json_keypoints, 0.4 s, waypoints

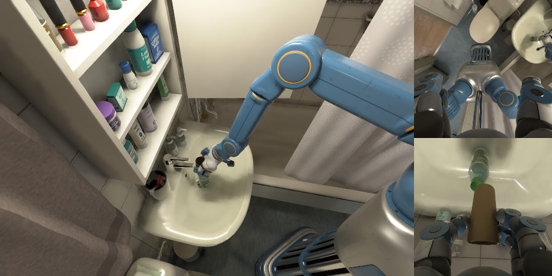R 340 -623 1000, 39 -39 -83, 71 71 0, 36, tips 0 -30 116, 15 28 117, -15 30 117. L 307 -46 1602, 0 0 -100, 0 -100 0, 115, tips 0 72 116, 15 -71 117, -15 -71 117. Camera 513 -250 1731, -28 -52 -81, -85 53 -5
{"right": {"points": [293.2, -575.7, 1099.4, 320.3, -642.9, 999.7, 360.2, -603.1, 999.6], "thumb": [0.0, -30.1, 115.5], "index": [15.5, 28.1, 116.9], "middle": [-15.3, 29.6, 117.3]}, "left": {"points": [307.3, -45.5, 1722.3, 307.3, -112.8, 1602.3, 307.3, 21.8, 1602.3], "thumb": [0.0, 72.0, 115.6], "index": [15.2, -70.7, 117.3], "middle": [-15.2, -70.7, 117.3]}}

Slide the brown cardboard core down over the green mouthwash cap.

{"right": {"points": [281.8, -588.3, 1085.4, 313.8, -649.2, 984.9, 343.2, -620.0, 985.2], "thumb": [0.0, -26.4, 114.5], "index": [15.3, 27.2, 117.1], "middle": [-13.8, 24.8, 115.7]}, "left": {"points": [307.0, -45.6, 1722.4, 307.0, -112.9, 1602.4, 307.0, 21.7, 1602.4]}}
